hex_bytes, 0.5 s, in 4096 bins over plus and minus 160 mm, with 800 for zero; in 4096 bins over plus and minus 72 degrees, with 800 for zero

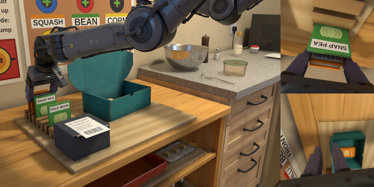R -12 131 1190, -20 98 -1, 76 14 -64, 26. L -344 300 883, -34 87 37, -73 0 -68, 74. Base. Camera 406, 0 31 95, 100 -1 0

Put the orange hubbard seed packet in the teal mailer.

800800800800800800B946107EC32B8008008003CF800800800
